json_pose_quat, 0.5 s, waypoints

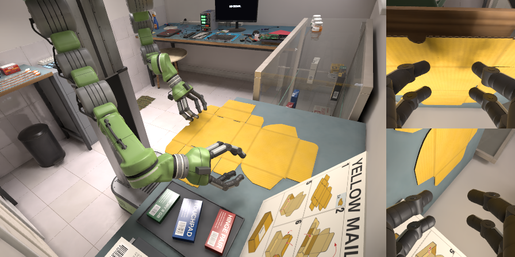R 744 -216 109, 60 72 -35, -18 55 82, 42, tips 19 -29 147, 18 29 146, -18 29 146, -18 -29 146. L 458 32 46, 62 0 -78, 0 100 0, 50, tips 19 33 146, 18 -33 147, -18 -33 147, -18 33 147. Base. Camera 895 -583 544, -48 63 -61, 83 54 -10
{"right": {"position": [0.744, -0.216, 0.109], "rotation": [0.322, 0.074, 0.820, 0.468], "gripper": 0.042, "thumb": [0.019, -0.029, 0.147], "index": [0.018, 0.029, 0.146], "middle": [-0.018, 0.029, 0.146], "ring": [-0.018, -0.029, 0.146]}, "left": {"position": [0.458, 0.032, 0.046], "rotation": [0.328, 0.002, 0.945, 0.001], "gripper": 0.050, "thumb": [0.019, 0.033, 0.146], "index": [0.018, -0.033, 0.147], "middle": [-0.018, -0.033, 0.147], "ring": [-0.018, 0.033, 0.147]}, "base": [0.000, 0.000, 0.000]}

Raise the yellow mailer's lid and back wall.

{"right": {"position": [0.759, -0.223, 0.116], "rotation": [0.315, 0.077, 0.781, 0.533], "index": [0.018, 0.029, 0.147], "middle": [-0.018, 0.029, 0.147], "ring": [-0.018, -0.029, 0.147]}, "left": {"position": [0.458, 0.031, 0.046], "rotation": [0.326, 0.002, 0.945, -0.001], "gripper": 0.051}}
